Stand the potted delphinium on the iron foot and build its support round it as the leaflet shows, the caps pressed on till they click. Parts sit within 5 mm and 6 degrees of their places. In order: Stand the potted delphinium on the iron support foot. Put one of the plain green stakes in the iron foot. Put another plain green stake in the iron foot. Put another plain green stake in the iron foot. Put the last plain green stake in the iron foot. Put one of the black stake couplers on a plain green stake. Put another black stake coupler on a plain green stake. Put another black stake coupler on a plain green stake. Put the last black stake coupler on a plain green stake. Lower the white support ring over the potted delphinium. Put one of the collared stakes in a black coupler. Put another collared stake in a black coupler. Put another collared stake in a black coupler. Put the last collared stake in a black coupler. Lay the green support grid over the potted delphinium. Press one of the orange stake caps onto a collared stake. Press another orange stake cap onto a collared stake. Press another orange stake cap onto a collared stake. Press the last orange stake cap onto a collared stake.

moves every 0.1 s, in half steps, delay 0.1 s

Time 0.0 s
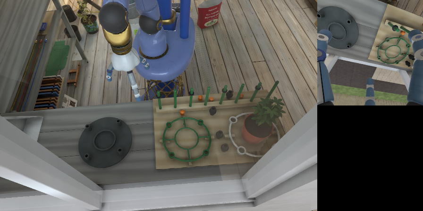C557 R463646370501600500598499482142t500418647i571541647m429541647e470579451

hold
R500494500
R500480500e500482500
R500464500e500464500
R500454500e500456500
R500456500e500458500
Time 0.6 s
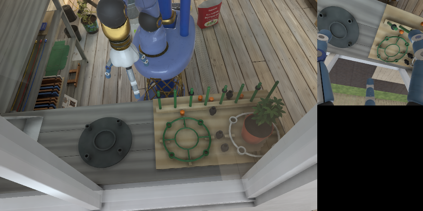C557 R463639370501600500598499482142t500418647i571541647m429541647e470573451

R500466500e500460500
R500482500e500474500
hold
hold
hold
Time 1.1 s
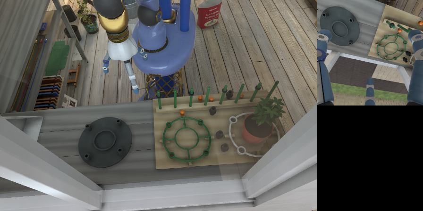C557 R464635370501600500598499482142t500418647i571541647m429541647e470567451

hold
hold
B502498508
B506494524
B510491542
B513488554
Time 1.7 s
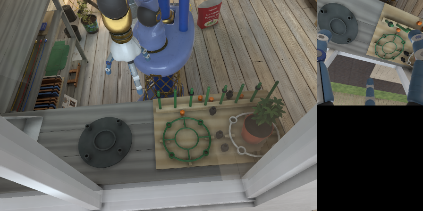C557 R469635367501600500599499488142t500418647i571541647m429541647e470567448

B515487557
B513488552
B510491539
B505495522
hold
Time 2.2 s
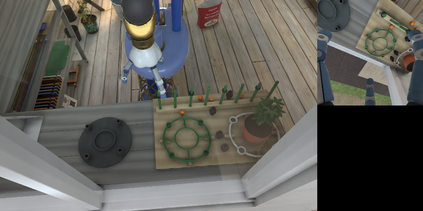C557 R482635361501600500600499504142t500418647i571541647m429541647e470567442

hold
hold
hold
E497498
E487491
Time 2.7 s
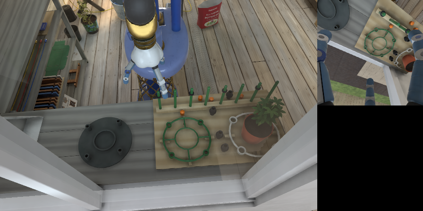C557 R482635361501600500600499504142t500418647i571541647m429541647e470567442

E476483
E474482
hold
hold
hold
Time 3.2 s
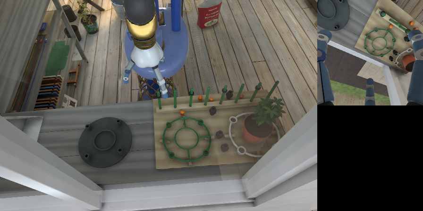C557 R482635361501600500600499504142t500418647i571541647m429541647e470567442

hold
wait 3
R500480500
R500456502
R499432508
R499420518
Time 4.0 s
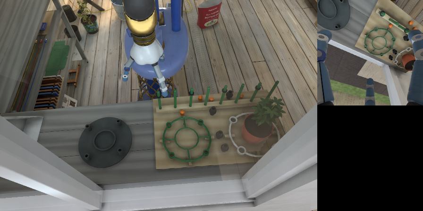C557 R482628362501600500600499504142t500418647i571541647m429541647e471567443

R497424542
R496436564
R495448578
R495458580
R494472563
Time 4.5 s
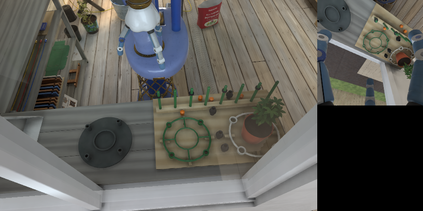C557 R481611376501600499600499504142t500418647i571541647m429541647e476565459

R496482540
R497490520
R498496506
hold
hold
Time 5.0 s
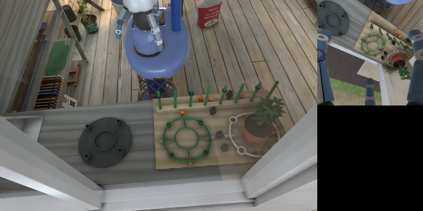C557 R480607384501600499600499505142t500418647i571541647m429541647e477565463

R504504496500498498500
R523520481499494490500
R557546456498484472500
R602572434497476454500
R643594417496476438500
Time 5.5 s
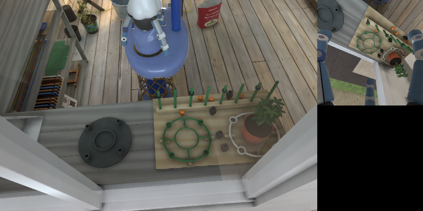C557 R489614378514599500598486513142t500418647i571541647m429541647e475565456

R675606413495484426500e484514409
R691616418499498424500e500522400
R686624426502516434500e516532397
R664638438507530447500e528538400
R625646454510538465500e537542414
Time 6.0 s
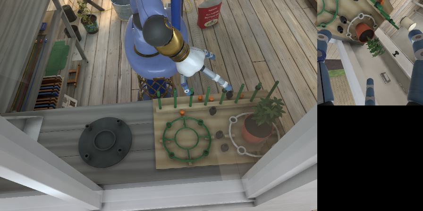C557 R538644356567574501573433514142t500418647i571541647m429541647e476573428

R588646472511540483500e542540431
R553630487510534495500e539534451
R528596496506526502500e530524468
R510550501502514504500e515510487
R502516502500506502500e506502498
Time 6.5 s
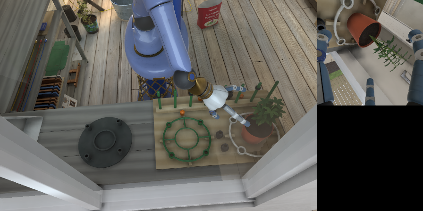C557 R556676351573568488567427488142t500418647i571541647m429541647e485581415

R500502500
hold
hold
R510518499t500505500i496498500m504498500
R522536499t500509503i488493504m512493504
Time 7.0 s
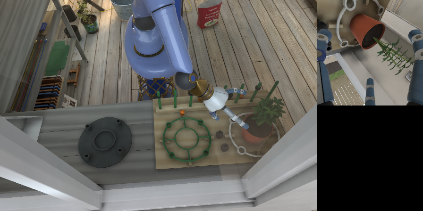C557 R556678351572568487567427488142t500418647i571541647m429541647e486582414

R528536496t500501500i499499500m501499500
R524526495t500505501i493496502m507496502
R512514497t500517503i478487503m522487503
Rt500501500i499499500m501499500
Rt500494498i508505497m492505497
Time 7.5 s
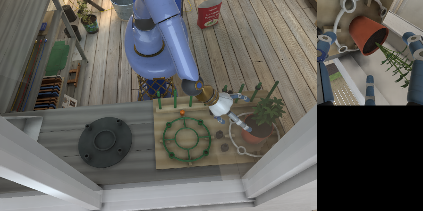C557 R561685350572568487567427488111t500433650i554531651m446531651e488585410

hold
R502502500t500495498i508505497m492505497
R514516493500498500500
R527532486500496500500
R539544484500496500500
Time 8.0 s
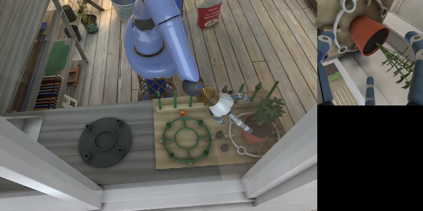C557 R563687349572568488567427489138t500423647i566538647m433538647e489589407

R543546485
R545546487
R544540491
R536532494
R526524496
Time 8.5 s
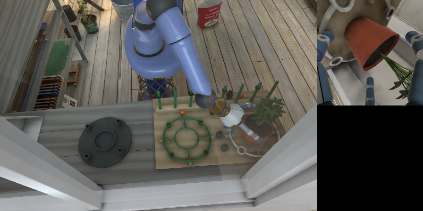C557 R575699346572568489568427489139t500422647i567539647m433539647e496599399

R520520497
R518516495
R510510497
hold
Rt500498499
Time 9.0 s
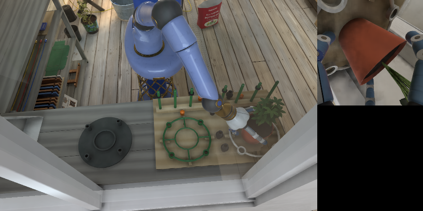C557 R579703345572569489568427489137t500424647i567539647m433539647e498602398

Rt500501500i498499500m502499500
R502502500t500507500i493496500m507496500
R502502500500498498500t500511500i490494500m510494500
Ri501500500m509494500
Rt500507500m509495500
Rt500504500m498501500
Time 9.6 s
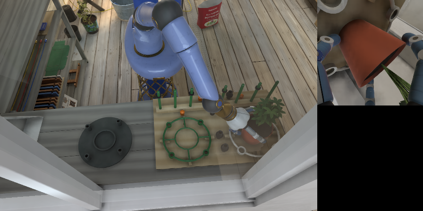C557 R579704345572568489568427490120t500435647i563536647m442533647e498603397

Rt500499500i498500500m501500500
Rt500503501i483491503m514492501
Rt500506502i481489503m519489501
Rt500510501i481489502m520489500
Rt500512501i481490502m521490500
Rt500513500i480490501
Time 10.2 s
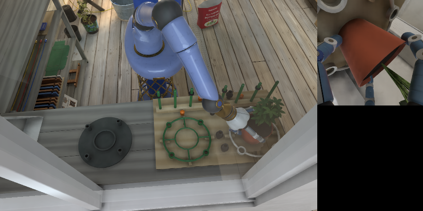C557 R579703345572569489568427490115t500436648i561533647m444530647e498603398

Rt500513500i478490501m523489499
R500496500t500513500i477490501m522490499
R500482500t500514500i476489501m524489499
R498466500t500515500i475489501m525489499
R490454501500502498500t500515500i473489501m528490498
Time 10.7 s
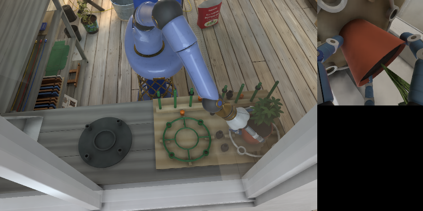C557 R579701345572569489568427490111t500439648i560531647m445528647e498600399

R476446501500506500500t500516500i472488501m530489498
R450440503500510500500i470488501m531488498e476448538
R428438504500514500500t500517500i469487500m533488497
R410444504500514500500t500518499i468487500m534487496
R402454502500514500500t500519499i466486499m535487496
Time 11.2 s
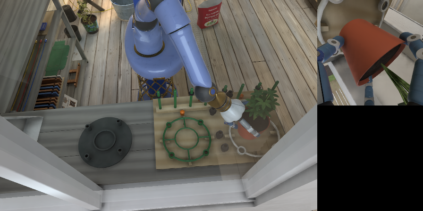C557 R567687346571568483567427484110t500440648i560531647m445528647e490587409

R400466502500518498500t500520499i465486499m537486495
R400476504500522500500t500521499i463485499m538485495
R398488506500524500500t500522499i462484498m540485494
R394494505502522500500i460484498m541484494
R390498505502520500500
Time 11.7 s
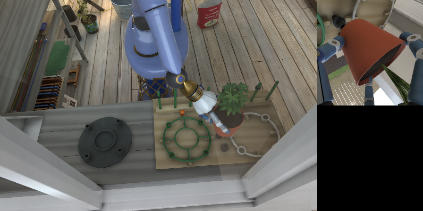C557 R540680346567568469562426472110t500441648i560531647m445528647e478578419

R390500505500518500500
R392498505500518500500
R392498503500520500500
R394500503500518500500t500522498m542485493
R392498503500518500500
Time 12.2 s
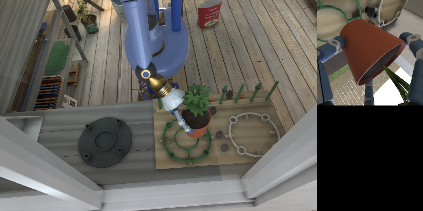C557 R511680347561567458556426462110t500441648i560531647m445528647e469574425

R392498505502520500500
R392498505502520500500
R392498505500518500500i459485498
R392498505500518500500
R394498505500518500500
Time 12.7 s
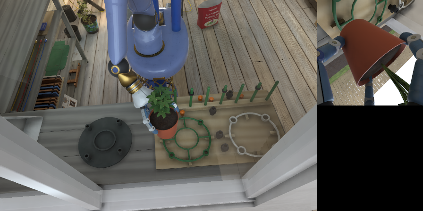C557 R481680348553567448548426452109t500441648i560531647m445528647e462573428

R394498503500520500500
R394498503500520500500
R392498505500520500500t500520499m542486494
R392498505500520500500
R394500505500520500500e477510489
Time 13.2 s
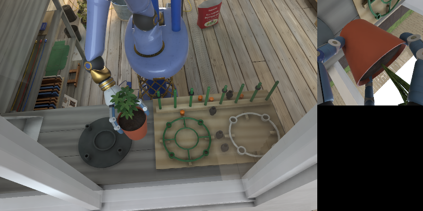C557 R452680349543567440538426445109t500442648i560532647m445528647e455575428

R396498502500522500500
R400504502500522500500
R410522504500520500500
R420542503500518500500t500519499i458485497m543486493
R448550499500512502500
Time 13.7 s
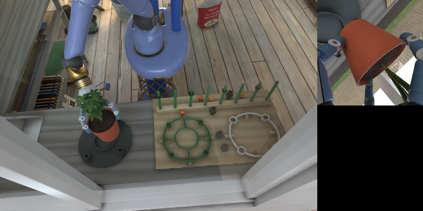C557 R425684349531567433527426438109t500442648i560532647m445528647e446580423

R474548500500508502500
R494528500
R500508502498502500500
hold
hold
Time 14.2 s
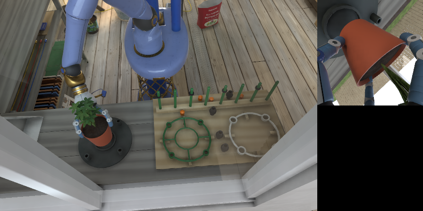C557 R420692349528567431524426437109t500442648i560532647m445528647e442584420

hold
Rt499518499i457485497m543487493
hold
R502496500
hold
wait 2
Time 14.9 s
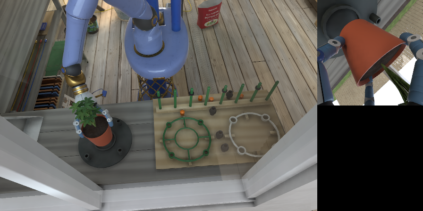C557 R420692349528567431524426437109t500442648i560532647m445528647e443584420

R496514502502500500500
R494530504
R494534504502500502500t499517499i457486497m544488493
R496530504
R498524502
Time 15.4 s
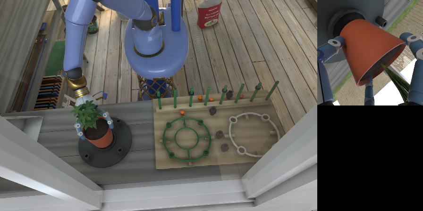C557 R419699350527569432525427436110t500442648i560532647m445529647e440587417

R498522502
R500516502
R502514502
R500512500
R500512500t499516499i457487497
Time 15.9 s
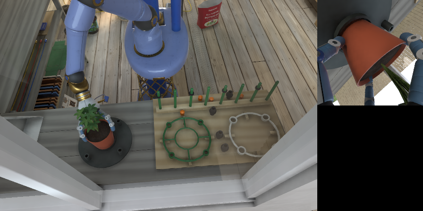C557 R419704350527569432525427436110t500442647i560532647m445530647e438590414

hold
hold
hold
R500508500t500507500i478491502m522491500
Rt500499500i500500501m500500501
Ri501500500m499500500
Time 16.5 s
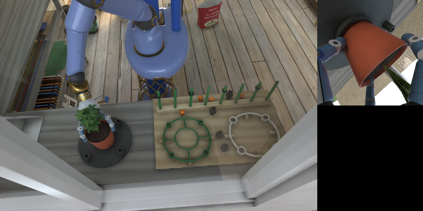C557 R419704350527569433525428436110t500444647i561535647m446532647e438591414

R500504498t500497500i501500500
Rt500497500i501500500m498501500
Rt500495500i501501500m498501500
Rt500484500i507505500m492505500
Rt500481500i509506500m492505500
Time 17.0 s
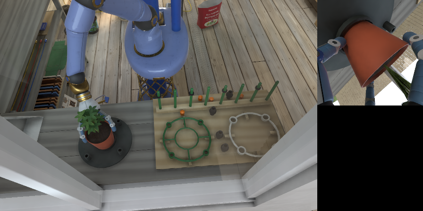C557 R419704350527569433525427436118t500442647i565537647m441534647e437591414

Rt500477498
Rt500473495i500501500
Rt500473494i496498500
Rt500473493i495497500
R497506508t500470492i501500500m496502500
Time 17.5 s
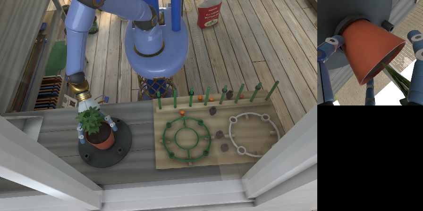C557 R419703349527569433525427436128t500438649i568539647m434538647e438590414

R491494521m495503500
R488482533t500471492
R488472533t500493498
R496470538502502500500t500517504i494497500m506497500
R507472548506502502500t500525505i490494500m510494500
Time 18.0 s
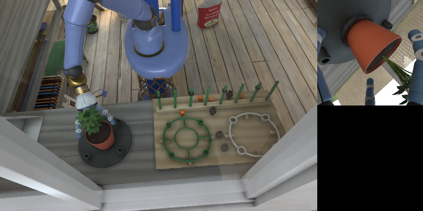C557 R417698357526569433524428435142t500415644i569540647m431540647e439586420

R524474561512504501500t500518503i490495500m510494500
R543472571518506503500t500509501i491495500m509495500
R561466574520506505500t500504500i491495499m509495499
R570462570520506503500t500503500i491495500m509495500
R580460555522508503500t500504500i490494500m509494500
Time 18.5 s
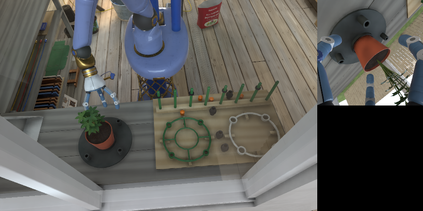C557 R429690375520579442522438425109t500436647i553531647m447531647e453572436

R587458541528510504500t500506500i489494500m510494500
R592454526530510504500t500508500i490494500m510494500
R593452514528510504500t500509500i490494500m510494500
R592450502526508506500t500508500i490494500m510494500
R592450494524508506500t500508500i490494500m510494500
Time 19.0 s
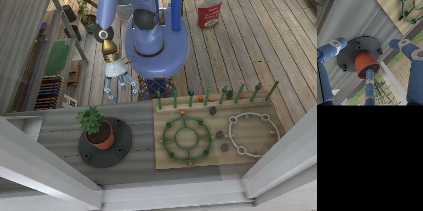C557 R453678382512591460517459411079t500447647i539522647m461522647e471565461

R592450492522508505500t500508500i489494500m511494500
R594450492520510505500t500510500i489494500m511494500
R596448492522510505500t500512500i489494500m511494500
R596450492522508505500t500512500i491495500m510494500
R596460492524508504500t500512500i495497500m505497500
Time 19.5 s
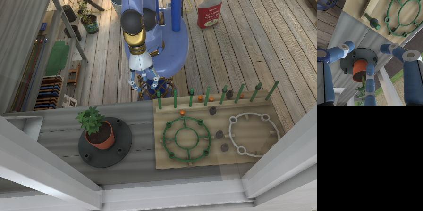C557 R478665381505597478510478403045t500463647i523514647m476514647e475565467

R596478494524510504500t500512500i497498500m504498500
R592506496524510503500t500502500i496498499m504498499
R586536501522508503500t500509497i486492494m514492494
R568552502516506501500t500505500i500499500m501500500
R538552502510504499500t500508498i494496497m507496497
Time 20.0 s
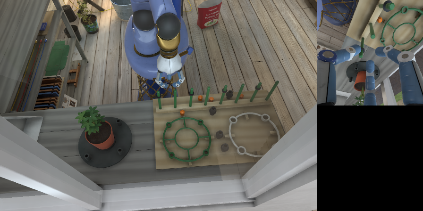C557 R501669381499600498503498400021t500476645i513508644m487508644e476566449

R514538501t500514494i487492492m513492492
R504518502t500500501i505503502m495503502
hold
hold
hold
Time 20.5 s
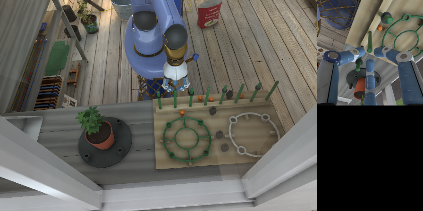C557 R503674382500600500502500400026t500478646i518510646m482510646e476567445

hold
hold
R498500500
hold
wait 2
R500514500t500501499i498499499m502499499
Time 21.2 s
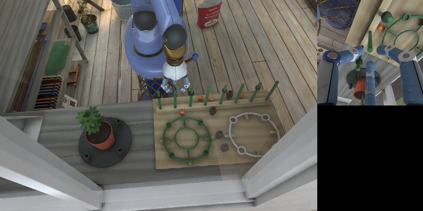C557 R503674382500600500502500400029t500478647i520511647m480512647e476567445

R498528498t500505498i494497497m506496497
R498532498t500502500i498499500m502499500
R498530500t500501500i498499500m501499500
R498526500t500503499i495497498m505497498
R500522500t500503501i498499501m502499501
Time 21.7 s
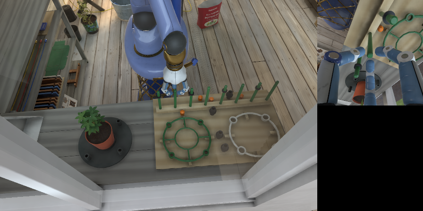C557 R502681381500600500502500400023t500480646i517510646m483510646e476568440

R500512500t500503501i498499501m502499501
Rt500503501i499500502m501499502
Rt500505500i497498500m503498500
R500500500t500505500i496498500m504498500
Rt500505500i496497500m505497500
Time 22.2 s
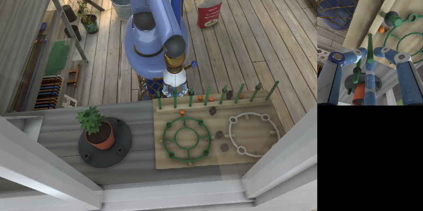C557 R502683382500600500502500400013t500486647i513508647m487507647e477568439

Rt500505500i496498500
R500498500t500502499i497498499m503499499
R500482500t500506497i492495495m508496495
R500460498t500509494i487492491m513493491
R494446494500504500500t500510494i486492491m513492491
